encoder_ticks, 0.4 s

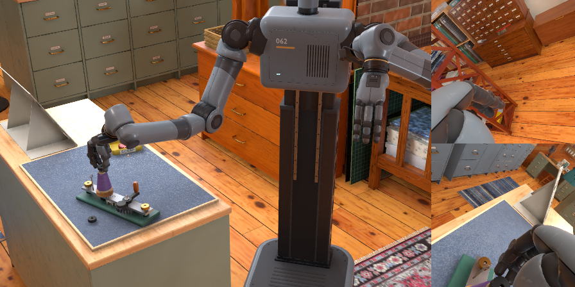R joints 18 15 30 83 -34 -104 84, 441 -598 156, 0 -1 -100, -50 -87 1, 23, tips 16 25 123, 25 66 124, 6 64 124, -14 43 56. L joints 41 64 -18 130 58 -98 54, 559 215 431, 0 1 -100, -100 1 0, 96, tips 17 13 122, 29 -106 123, 6 -107 125, -18 -107 121. Torso joints 722. Base. Camera 1976 253 1094, -85 -26 -45, -27 96 -3
2257,2220,2389,2991,1665,867,2999,23,16,25,123,25,66,124,6,64,124,-14,43,56,2519,2779,1838,3526,2705,935,2660,96,17,13,122,29,-106,123,6,-107,125,-18,-107,121,722,0,0,2048

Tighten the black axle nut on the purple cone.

2046,2252,2361,3224,1963,1112,2505,24,15,26,123,25,66,124,6,65,124,-13,43,56,2519,2778,1836,3525,2703,937,2660,96,17,13,122,29,-106,123,6,-107,125,-18,-107,121,722,0,0,2048
